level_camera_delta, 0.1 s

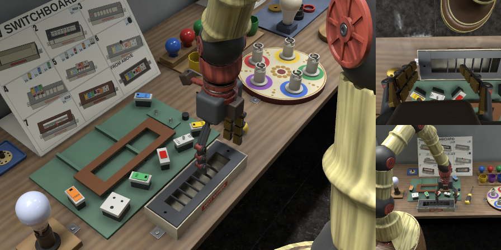R 56 688 647, 1 100 0, -61 1 -80, 104. Camera 1533, -1 68 73, 100 1 0

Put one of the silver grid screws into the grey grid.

R492489510500476500460
